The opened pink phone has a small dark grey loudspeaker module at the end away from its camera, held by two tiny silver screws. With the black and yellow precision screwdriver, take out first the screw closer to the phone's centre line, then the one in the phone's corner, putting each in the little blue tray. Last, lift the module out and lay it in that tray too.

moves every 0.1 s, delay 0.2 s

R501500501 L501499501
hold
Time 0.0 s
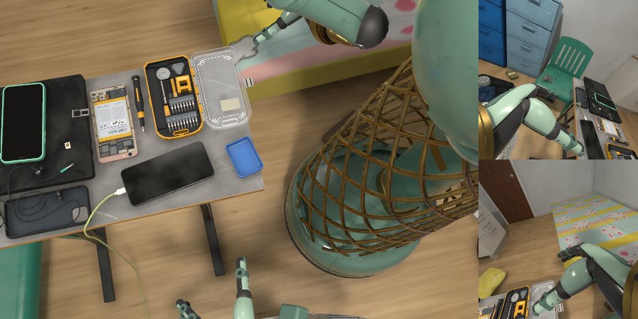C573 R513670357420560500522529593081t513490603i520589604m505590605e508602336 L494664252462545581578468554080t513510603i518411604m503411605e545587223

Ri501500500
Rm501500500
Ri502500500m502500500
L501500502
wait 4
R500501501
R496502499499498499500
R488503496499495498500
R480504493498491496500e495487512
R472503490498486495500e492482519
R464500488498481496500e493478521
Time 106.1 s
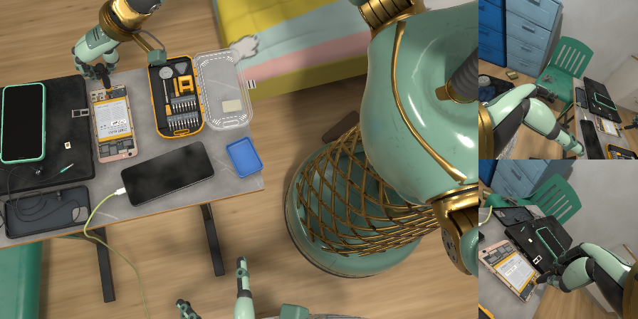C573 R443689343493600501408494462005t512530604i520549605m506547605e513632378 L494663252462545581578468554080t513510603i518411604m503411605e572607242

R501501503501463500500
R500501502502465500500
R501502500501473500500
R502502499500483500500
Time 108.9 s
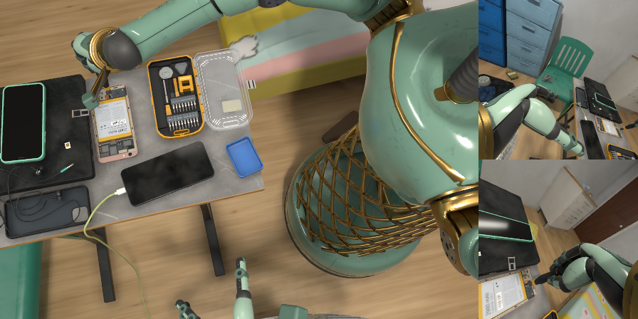C573 R442688343495600502429495570005t512530604i520549605m506547605e513628344 L494664251462545581578468554080t513510603i518411604m503411605e573607242

hold
R500501501t502509498
R500501502
hold
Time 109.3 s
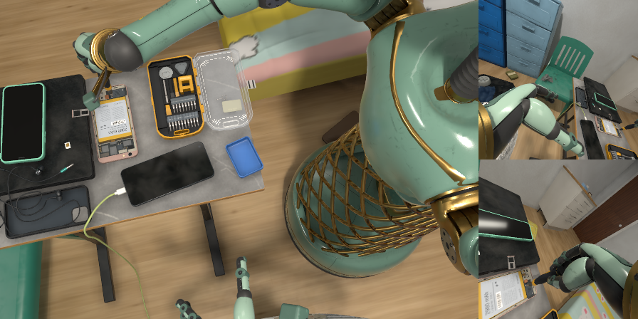C573 R442688343495600502429495570005t512530604i520549605m506547605e513628344 L494664252462545581578468554080t513510603i518411604m503411605e573607242

R501500502
R501500501
hold
hold
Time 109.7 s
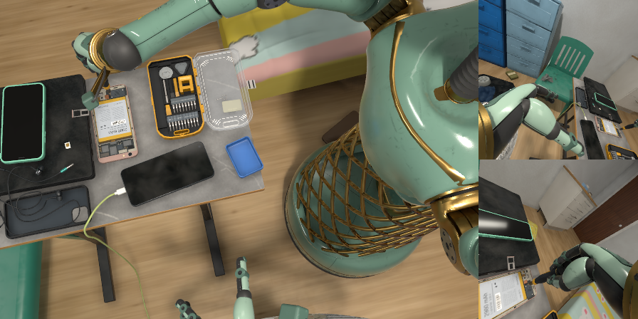C573 R442688344495600502429495570005t513530605i520549605m506547605e513629344 L494664252462545581578468554080t513510603i518411604m503411605e573607242

R502499500500501500500
R503498499500501499500
R503499499
hold
hold
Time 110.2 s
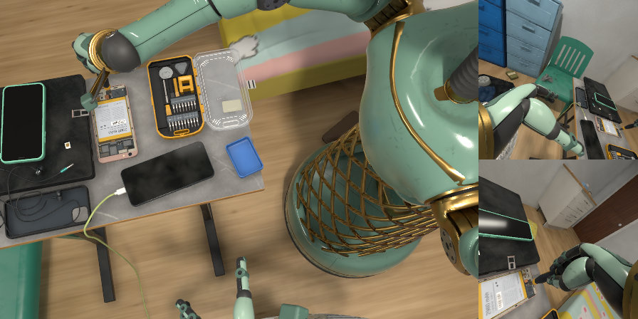C573 R442688343496600502430496571005t513530605i520549605m506547605e513629344 L494664252462545581578468554080t513510603i518411604m503411605e573607242

hold
Rt501510497
hold
hold
R501501502
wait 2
R502500501
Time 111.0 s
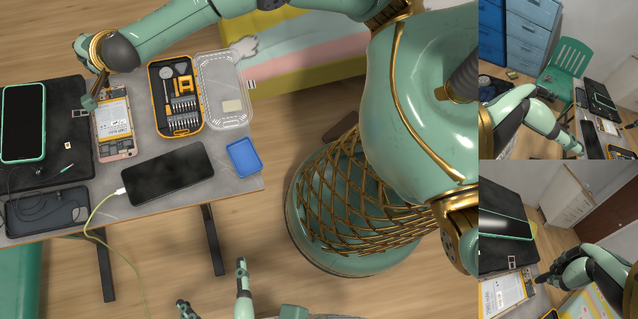C573 R442688343496600502429496571005t513530605i520549605m506548605e513629344 L494664252462545581578468554080t513510603i518411604m503411605e573607242

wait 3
R501501501
R501502501
R501503501500499500500
R502502501500492500500
R502502501500483500500
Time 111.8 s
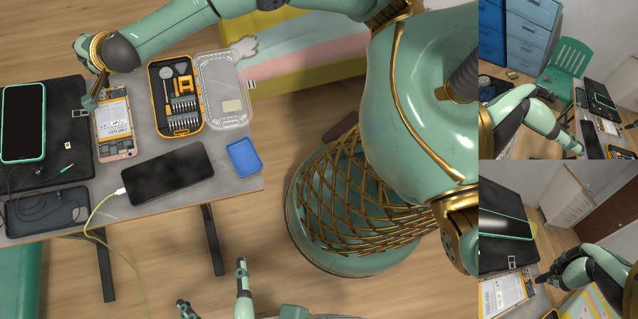C573 R442688343496600502429495570005t513531605i520549605m506547605e512629344 L494663251462545581578468554080t513510603i518411604m503411605e573607242

R501502502501473500500
R501502502501466500500
R502502501501463500500e502493533
R502502501502461500500
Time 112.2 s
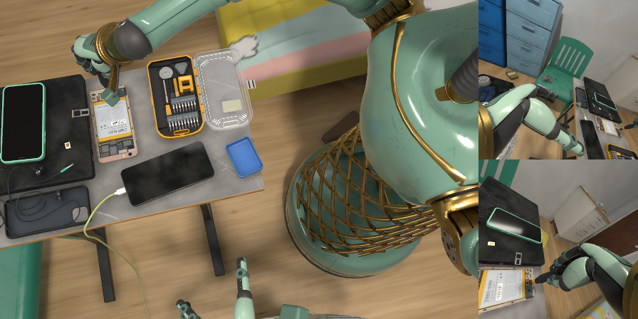C573 R442688344495600502408495539005t513531605i520549605m506547605e515623351 L494663251462545581578468554080t513510603i518411604m503411605e573607242

R501502501502461500500t501510496i499496499
R501503501501461500500
R501503501501461500500
R500502502501462500500
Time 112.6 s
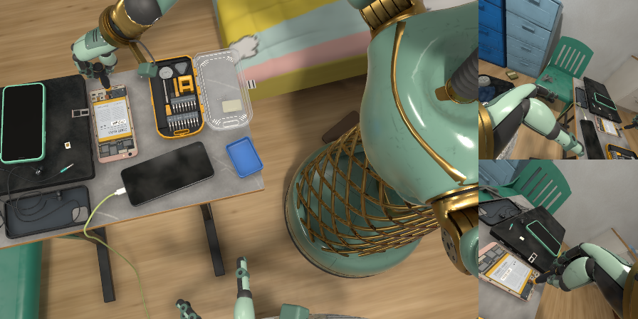C573 R443688343494600501402494481005t513531604i520549605m506548605e514626370 L494663251462545581578468554080t513510603i518411604m503411605e572607242

R500502504501462501500
R501502504502462501500
R501501502502464500500
R501501501501467500500
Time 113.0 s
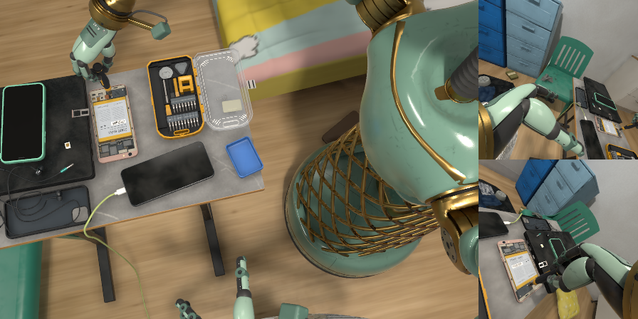C573 R442688344492600500429495430005t513531604i520550605m506548605e511640381 L494663252462545581578468554080t513510603i518411604m503411605e572607242

R502502500501473500500
R502502500501481500500
R503502500500488500500
R505501499500494500500
